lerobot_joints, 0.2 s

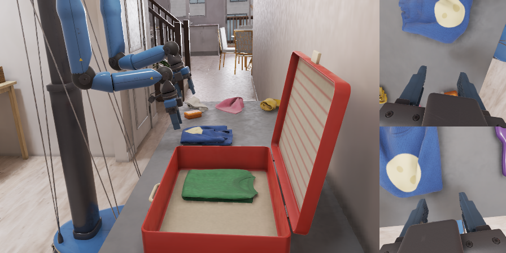R joints -23 -6 98 -3 -81 22, 419 -84 100, 20 3 -98, 3 -100 -2, 58. L joints -19 -6 114 -5 -92 -76, 440 110 190, 29 0 -96, -95 8 -29, 58. Torso joints 842. Base. Camera 654 -1492 574, -12 94 -32, 99 11 -4
{"right_j1.pos": -23.2, "right_j2.pos": -5.8, "right_j3.pos": 98.5, "right_j4.pos": -3.0, "right_j5.pos": -81.3, "right_j6.pos": 21.6, "right_grip.pos": 62, "left_j1.pos": -19.5, "left_j2.pos": -6.0, "left_j3.pos": 114.0, "left_j4.pos": -5.3, "left_j5.pos": -91.9, "left_j6.pos": -76.2, "left_grip.pos": 61, "t1.pos": 841.7, "forward.pos": 0.0, "left.pos": 0.0, "turn_left.pos": 0.0}

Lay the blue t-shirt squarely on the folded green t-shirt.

{"right_j1.pos": -22.8, "right_j2.pos": -4.9, "right_j3.pos": 97.7, "right_j4.pos": -2.4, "right_j5.pos": -82.4, "right_j6.pos": 12.6, "right_grip.pos": 62, "left_j1.pos": -19.1, "left_j2.pos": -4.6, "left_j3.pos": 110.7, "left_j4.pos": -4.2, "left_j5.pos": -91.4, "left_j6.pos": -78.1, "left_grip.pos": 61, "t1.pos": 841.7, "forward.pos": 0.1, "left.pos": 0.0, "turn_left.pos": 0.0}
